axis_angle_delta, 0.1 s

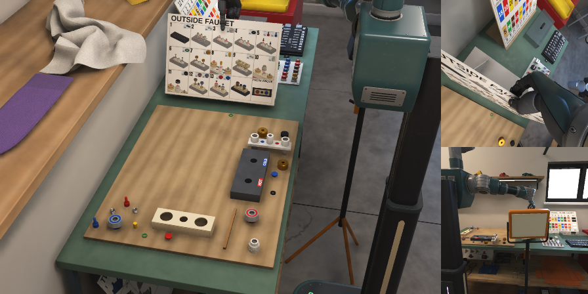R 563 -491 290, 0 49 -87, 0 -87 -49, 0, tips 15 41 124, 24 54 125, 7 55 124, -11 43 55, -22 42 51. Base. Camera 180 1324 1152, 17 -78 -60, -98 -21 0

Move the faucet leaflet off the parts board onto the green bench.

position: 0.0 0.0 0.1; rotation: 0.92 -0.24 0.31 0.1; thumb: 0.2 1.7 -0.7; index: -0.2 -0.8 -0.3; middle: -0.1 -0.8 -0.4; ring: 0.0 0.0 0.0; little: 0.0 0.0 0.0
base: 0.0 0.0 0.0
